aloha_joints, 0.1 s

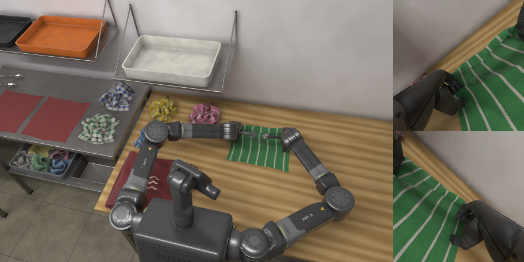R joints 101 52 -87 91 64 -60 41, 655 -274 16, 3 0 -100, 100 7 3, 43, tips 15 18 124, 21 75 125, 4 77 125, -13 75 122, -28 77 110. L joints 117 3 -111 74 68 -64 84, 647 -54 14, 3 0 -100, -100 -4 -3, 23, tips 16 -32 122, 21 -69 124, 4 -72 125, -12 -69 122, -28 -72 110. Torso joints 133. Base. Camera -302 -254 1293, 58 24 -78, 27 -96 -10
[2.043, 0.046, -1.943, 1.298, 1.192, -1.125, 1.462, 0.24, 0.016, -0.032, 0.122, 0.021, -0.069, 0.124, 0.004, -0.072, 0.125, -0.012, -0.069, 0.122, -0.028, -0.072, 0.110, 1.761, 0.911, -1.511, 1.588, 1.115, -1.044, 0.714, 0.45, 0.015, 0.018, 0.124, 0.021, 0.075, 0.125, 0.004, 0.077, 0.125, -0.013, 0.075, 0.122, -0.028, 0.077, 0.110, 0.133, 0.000, 0.000, 0.000]

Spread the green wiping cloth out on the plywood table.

[2.042, 0.046, -1.944, 1.298, 1.193, -1.126, 1.462, 0.27, 0.015, -0.027, 0.123, 0.021, -0.069, 0.124, 0.004, -0.070, 0.125, -0.012, -0.066, 0.122, -0.028, -0.068, 0.109, 1.757, 0.913, -1.513, 1.590, 1.107, -1.038, 0.719, 0.31, 0.016, 0.028, 0.123, 0.021, 0.070, 0.124, 0.004, 0.074, 0.125, -0.013, 0.071, 0.122, -0.027, 0.074, 0.110, 0.133, 0.000, 0.000, 0.000]
